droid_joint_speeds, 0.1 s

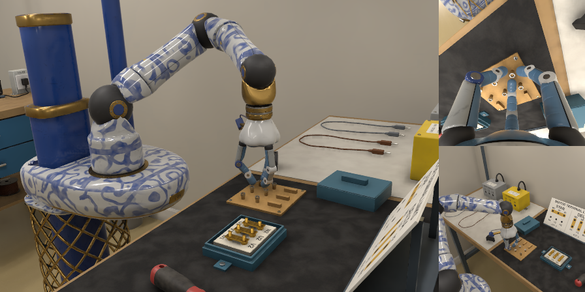R joints -69 59 -85 115 63 73 -71, 455 78 25, 0 0 -100, 86 51 0, 19, tips 0 -17 147, 15 9 147, -15 9 147. Torso joints 424. Base. Camera 900 -715 402, -55 78 -31, 83 56 -5

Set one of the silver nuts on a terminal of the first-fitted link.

[0.00, 0.00, 0.00, 0.00, 0.00, 0.00, 0.00, 0.86, 0.000, 0.000, 0.000, 0.000, 0.000, 0.000, 0.000, 0.000, 0.000, 0.000, 0.000, 0.000, 0.00]
